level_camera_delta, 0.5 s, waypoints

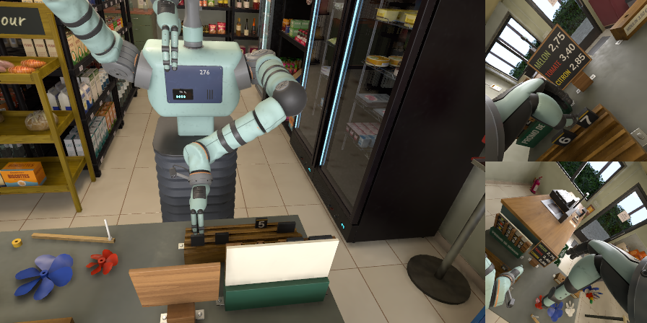R -141 161 657, 0 100 0, 14 0 -99, 81, tips 13 -10 103, 18 89 104, 3 90 105. L -90 582 581, 3 98 -20, -14 20 97, 20, tips 13 -23 104, 18 -56 105, 3 -55 105. Base. Camera 701, 3 53 85, 100 -5 0

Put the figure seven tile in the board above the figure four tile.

R500500500500500500500 L500519499500500500497t500498500i500503500m500503500 B500500500
